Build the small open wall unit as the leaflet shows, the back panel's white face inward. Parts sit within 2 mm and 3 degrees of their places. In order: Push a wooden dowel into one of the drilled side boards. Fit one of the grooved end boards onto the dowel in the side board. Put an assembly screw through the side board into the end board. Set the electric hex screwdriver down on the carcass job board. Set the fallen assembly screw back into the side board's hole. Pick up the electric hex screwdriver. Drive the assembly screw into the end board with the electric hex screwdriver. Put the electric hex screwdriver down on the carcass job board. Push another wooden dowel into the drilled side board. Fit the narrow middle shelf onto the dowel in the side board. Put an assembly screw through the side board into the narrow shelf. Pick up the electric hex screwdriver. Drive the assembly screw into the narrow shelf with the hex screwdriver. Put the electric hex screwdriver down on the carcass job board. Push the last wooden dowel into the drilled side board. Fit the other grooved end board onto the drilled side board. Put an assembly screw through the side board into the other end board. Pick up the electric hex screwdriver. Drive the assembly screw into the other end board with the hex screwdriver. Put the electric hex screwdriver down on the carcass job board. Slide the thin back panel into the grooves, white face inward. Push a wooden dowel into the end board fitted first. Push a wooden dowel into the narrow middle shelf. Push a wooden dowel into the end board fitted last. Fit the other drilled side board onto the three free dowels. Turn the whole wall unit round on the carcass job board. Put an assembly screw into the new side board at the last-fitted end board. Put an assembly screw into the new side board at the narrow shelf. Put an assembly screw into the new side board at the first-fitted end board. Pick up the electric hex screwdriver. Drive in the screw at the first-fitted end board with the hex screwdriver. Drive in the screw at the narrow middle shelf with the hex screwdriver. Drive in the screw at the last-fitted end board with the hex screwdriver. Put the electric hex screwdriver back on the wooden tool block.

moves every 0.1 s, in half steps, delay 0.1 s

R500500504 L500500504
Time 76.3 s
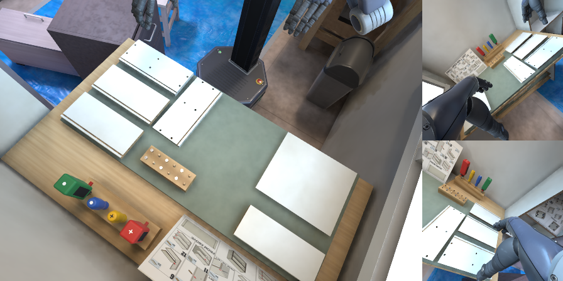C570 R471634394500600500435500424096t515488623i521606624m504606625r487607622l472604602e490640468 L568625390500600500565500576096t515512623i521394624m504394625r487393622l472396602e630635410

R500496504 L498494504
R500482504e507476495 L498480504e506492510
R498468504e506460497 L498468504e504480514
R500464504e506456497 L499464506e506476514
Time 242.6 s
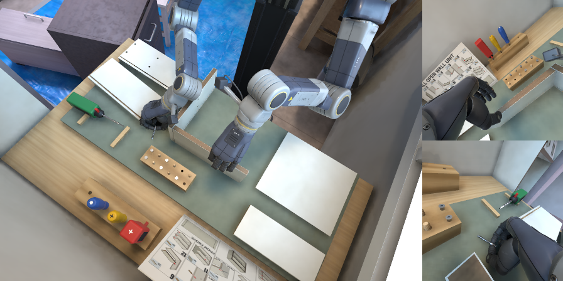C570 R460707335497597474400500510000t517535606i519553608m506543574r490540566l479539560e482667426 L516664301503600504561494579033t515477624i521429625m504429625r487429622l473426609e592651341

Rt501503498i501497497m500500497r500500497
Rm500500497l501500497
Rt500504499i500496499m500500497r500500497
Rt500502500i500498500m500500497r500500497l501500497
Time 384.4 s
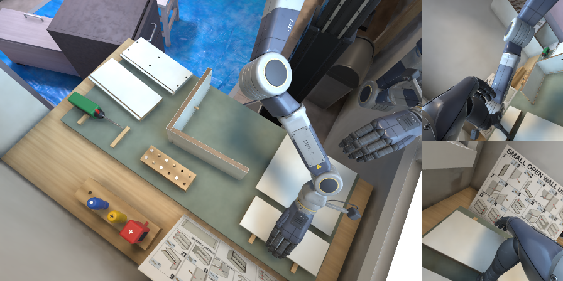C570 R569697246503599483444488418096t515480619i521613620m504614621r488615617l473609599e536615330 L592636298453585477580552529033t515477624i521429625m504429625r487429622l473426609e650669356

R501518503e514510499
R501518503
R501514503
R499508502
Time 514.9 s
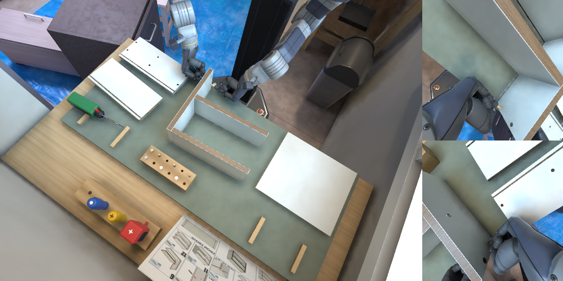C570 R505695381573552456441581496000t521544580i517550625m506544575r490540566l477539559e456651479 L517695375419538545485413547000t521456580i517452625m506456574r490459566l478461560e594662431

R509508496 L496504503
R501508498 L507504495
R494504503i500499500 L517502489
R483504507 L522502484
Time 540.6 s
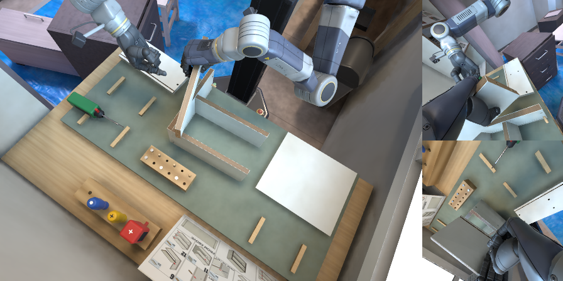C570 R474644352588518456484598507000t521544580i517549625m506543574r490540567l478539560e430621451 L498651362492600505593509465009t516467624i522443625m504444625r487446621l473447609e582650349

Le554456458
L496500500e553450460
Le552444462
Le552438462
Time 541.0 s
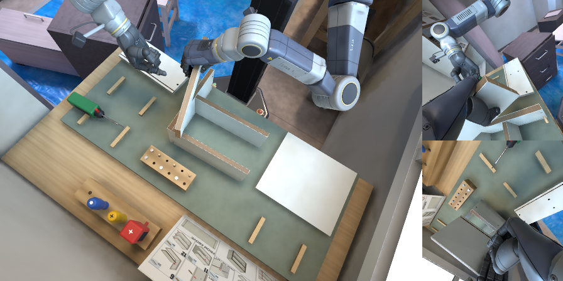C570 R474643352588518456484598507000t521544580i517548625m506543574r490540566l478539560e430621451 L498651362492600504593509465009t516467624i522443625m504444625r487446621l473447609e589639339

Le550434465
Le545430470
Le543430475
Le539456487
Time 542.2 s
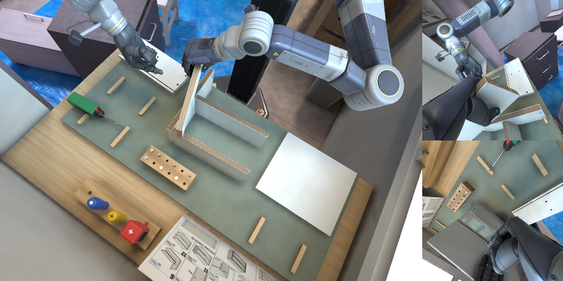C570 R470646356588518456483598507000t521544580i517548625m506543574r490540566l478539560e431623456 L499649362492600504595508471009t516468624i522443625m504444625r487445622l472447609e596615328

R512558547496498516500e505512537 L526498498495470497500r501507497l501502499
R538570547496498520500 L531508496493466496500
R553576546495498522500 L532512494494464495500
R555576545495498522500 L531512496494464495500e549502510
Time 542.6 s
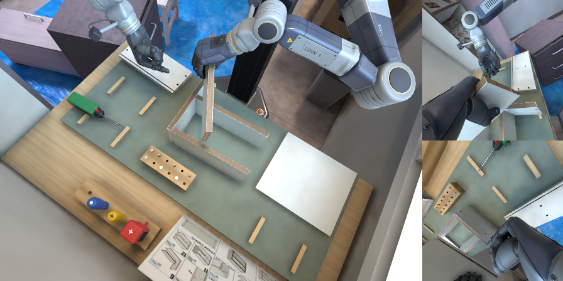C570 R477661366585529457468595502000t521544580i517548625m506543574r490540566l478539560e434628467 L507650361495600499600505495009t516468624i522443625m504444625r487446622l472447609e602614328

R557576546497498523500 L531512496494464495500e545498510
R557576546497498523500 L530512495494464495500
R557576546495496522500 L530512495494466495500
R558576544495496522500e516522504 L531512496494466495500
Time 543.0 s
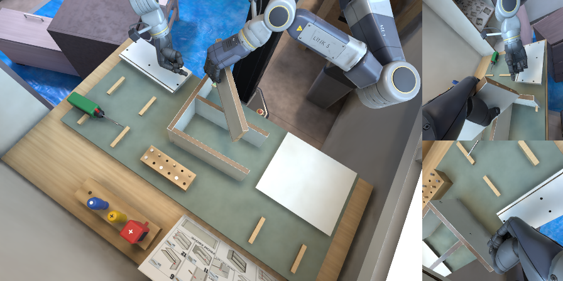C570 R490678377580542457453588498000t521544580i517548625m506543574r490540566l478539560e439633476 L515652360499600495597502523009t516468624i522443625m504444625r487446622l472447609e604615329

R555574533497498519500e515528490 L531512496494464495500
R548570521497498514500 L531512496495464493500
R532556508500498509500 L530512495495464493500
R517540498 L529514497495466493500
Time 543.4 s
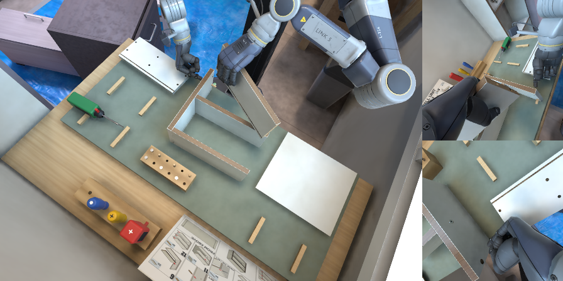C570 R501692382575549457443582495000t521544580i517548625m506543574r490540566l478539560e443638477 L523655359504600492587500549009t516468624i522443625m504444625r487446622l472447609e602617330

R508522497 L527522501495466493500e515512506
R500508500500500500500 L522534505495468493500e511514506
L515554515494472495500e506528510
L509574521496474495500t498456475m501511495r502508496e505538516
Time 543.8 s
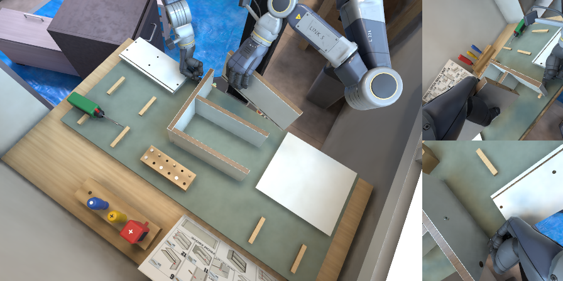C570 R503695381575550457443582495000t521544580i517548625m506543574r490540566l478539560e444640476 L530663360509599491573499569009t516468624i522443625m504444625r487446622l472447609e597623331

L505586525497478494500e504542518
R496504500 L502590526497482494500e503540520
L499582520497486496500r501506497e511528517
L495570513496492498500e517516511
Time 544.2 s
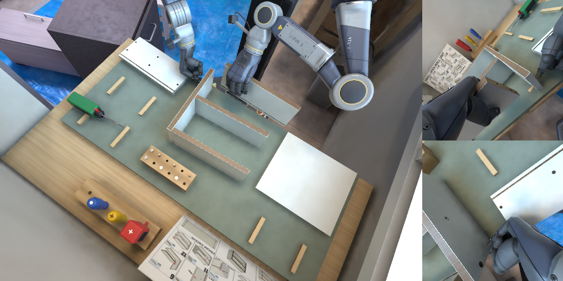C570 R503695381575550457443582495000t521544580i517548625m506543574r490540566l478539560e444640476 L531682365513599492562499579009t516468624i522443625m504444625r489445621l473447609e593634336

L494556508498496499500e518506505
L494546503499498497500e521500500
L493532501e520494497
L493520501
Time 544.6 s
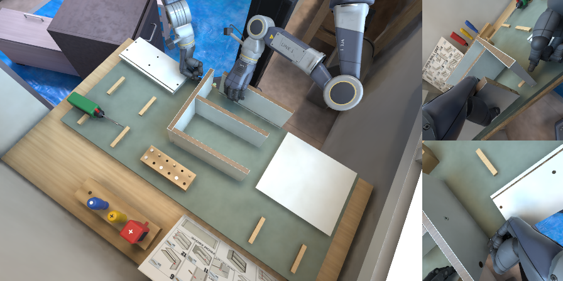C570 R503695381575550457443582495000t521544580i517548625m506543574r490540566l478539560e444640476 L531692366513599491560499580009t516468624i522443625m504444625r489445621l473447609e592637338

hold
hold
hold
hold
R498504499 L493502501499500497500
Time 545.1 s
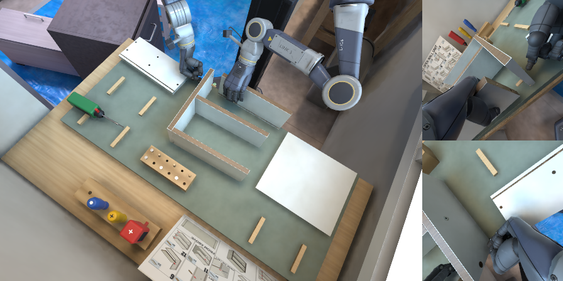C570 R503695381575550457443582495000t521544580i517548625m506543574r490540566l478539560e444640476 L531693366513599491560499580009t516468624i522443625m504444625r489445621l473447609e592637338

R501504498 L492504503499498497500
R501504498 L490506502t497456475r500506497l502503499
R501504498 L487506502499496497500
R500504500 L488506505
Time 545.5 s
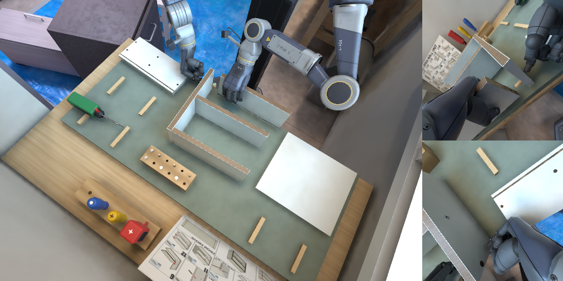C570 R504695381575550457443582495000t521544580i517548625m506543574r490540566l478539560e444641475 L530694367514599492559498581009t515468624i522443625m504444625r488445621l473447609e591639339

L489504503499498497500
L490502502
L490502502
hold
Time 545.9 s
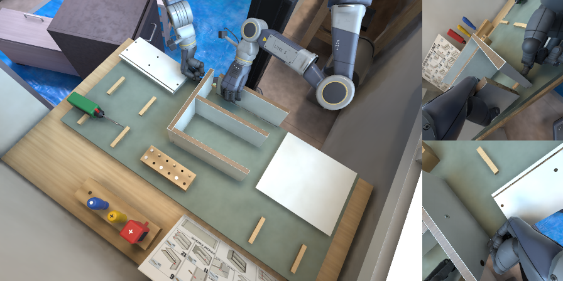C570 R504695381575550457443582495000t521544580i517548625m506543574r490540566l478539560e444641475 L528695367515599492558498582009t515468624i522443625m504444625r488445621l473447609e589640340

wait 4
R496504498 L495500502
R498504499 L492500503
L489500503
L488500505
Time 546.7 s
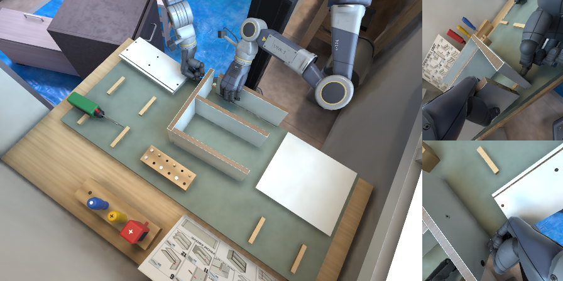C570 R504695381575550457443582495000t521544580i517548625m506543574r490540566l478539560e444641475 L528695368515599492558498581009t515468624i522443625m504444625r488445621l473447609e589640340

L486500506
L484500505
R498504499 L485500508
R501504498 L482500509
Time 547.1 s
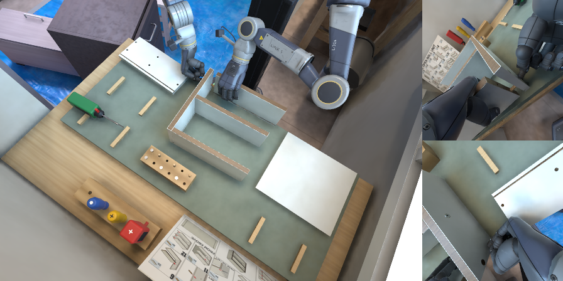C570 R504695381575550457443582495000t521544580i517548625m506543574r490540566l478539560e444641475 L526695369515599492558498582009t515468624i522443625m504444625r488445621l473447609e586642342

R504504497 L478500511
R509504496 L477498513
R512504495 L475498514
R517502493 L473498517t500456476i498526487
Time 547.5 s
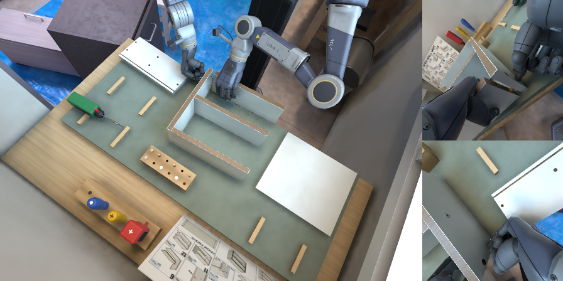C570 R504695381574551456442581496000t521544580i517548625m506543574r490540566l478539560e444641475 L524695370516598492557498582010t512468624i522443625m504444625r488445621l472447609e584643343

R520504492i500499500 L472498519500502500500t510455474i498525487m501512493r500505498l501501500
R523504492 L470498518
R525504491 L469498520
R531504489 L466498523
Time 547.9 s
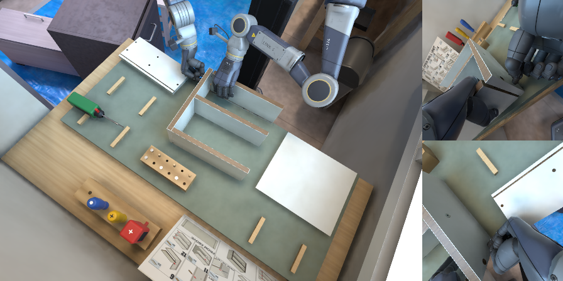C570 R504695381574552456441581496000t521544580i517549625m506543574r490540566l478539560e445642475 L522695371517598491556498583010t511469624i520443625m504444625r487445621l472447609e581645344

R532506487 L465498524e492500498
R533506488i500498499 L465498524e492500498
R534506486 L468498522e496500498
Le504498497
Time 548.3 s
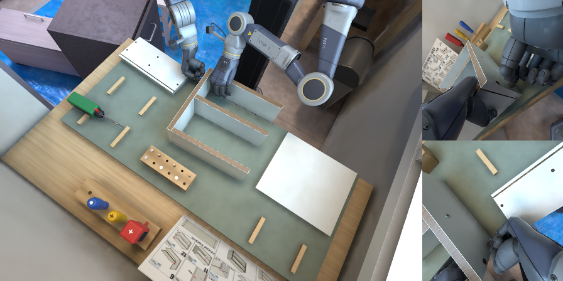C570 R504695381573552456440580497000t521544580i517549625m506543574r490540566l478539560e445642474 L519695373517598491556498583010t506469623i520443625m504444625r487445621l472447609e578645346

R531506489i500497499 L481498515
R525506491i500495499 L487498511
R514506494i501494498 L496498503
R506506497i500497499 L506498497
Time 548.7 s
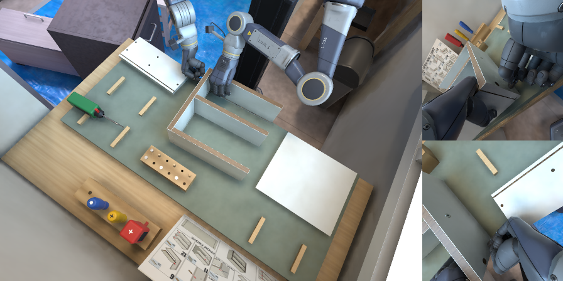C570 R504695381574551456441581496000t521544580i517549625m506543574r490540566l478539560e445642475 L519695372516598491557498582010t507469623i520443625m505444625r487445621l472447609e580645345

R500504500 L514498491
R493502501e498504483 L515500488
R490504502i500501500 L508500489t512454474l499501500
hold
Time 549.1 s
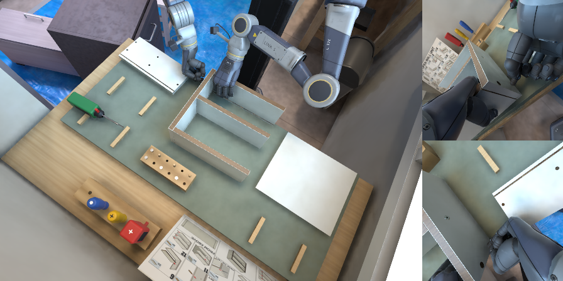C570 R505695381575550457443582495000t521544580i517546624m506543574r490540566l478539560e444641475 L523695371516598492558498582010t509469624i520443625m505444625r487445621l473447609e583644343

hold
hold
R500504500
R503504499500502500500
R508502497 L494500499
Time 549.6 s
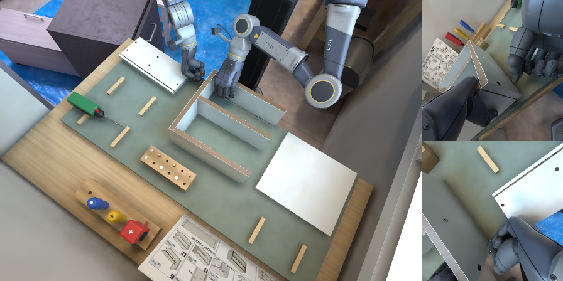C570 R505695381575550457443582495000t521544580i518545624m506543574r490540566l478539560e444641474 L523695371516598492558498581010t508469624i520444625m505444625r487445621l473446610e584644343

R511502497500502500500 L490500502
R511504497500502500500 L486500506
R508504497 L482500509e505494494
R505504498 L480500512e504494493
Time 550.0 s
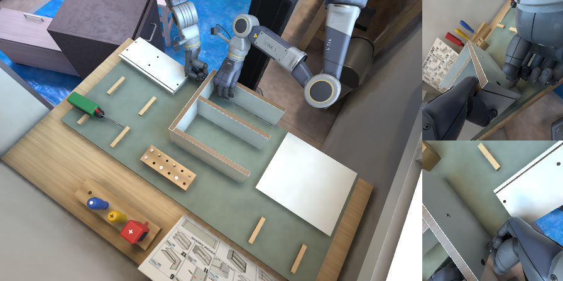C570 R507695380574550455442581496000t521544580i518545624m506543574r490540566l478539560e446643474 L522695371516598491558498582010t508469623i520443625m505444625r487445621l472446610e582644344

R511504497 L475498516
R517504493 L472498519
R524502492i499503501 L471498521
R531504489 L467498523
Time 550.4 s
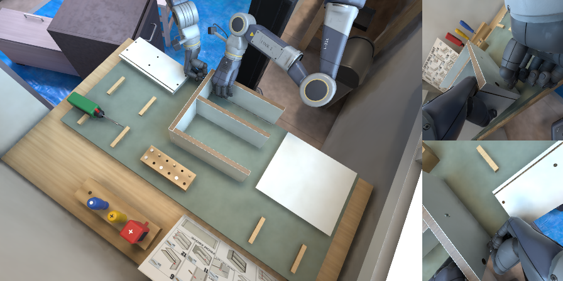C570 R506695380573552455441581497000t521544580i518545624m506543574r490540566l478539560e446643474 L521695372517598491556498583010t506469623i520443625m505444625r487445621l471446610e579645345

R534504486i499503501 L464498526
R537506486 L467498523
R540506485i499504501
L475498518
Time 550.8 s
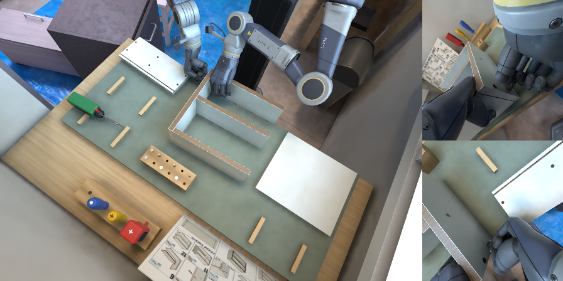C570 R506695380572553454440580498000t521544580i517547624m506543574r490540566l478539560e446644473 L520695372517598491555498583010t504469623i520444625m505444625r487445621l471446610e578646346

R537506486i499504501 L481498515
R532506487 L492498507
R525506491 L500498500
R514506494498496495500i499504501 L507498495
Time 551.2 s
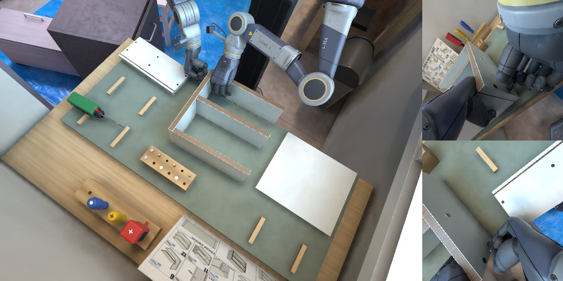C570 R507695380572552454441581497000t521544580i517548624m506543574r490540566l478539560e446644473 L520695372516598491556498583010t505469623i520444625m505444625r487445621l471446610e581645345

R503506499 L509498491
R492506503
R486506504 L496500498l500500499
Ri500502501 L496500500
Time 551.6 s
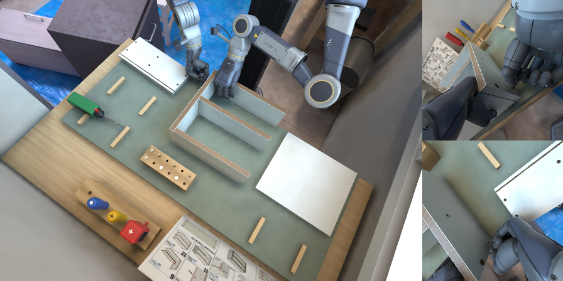C570 R508695380574550455442582496000t521544580i517548624m506543574r490540566l478539560e446644474 L523695371516598492558498582010t506469623i520444625m505444625r487445621l472446610e583644344

hold
Ri500500501 Ll499502499
hold
hold
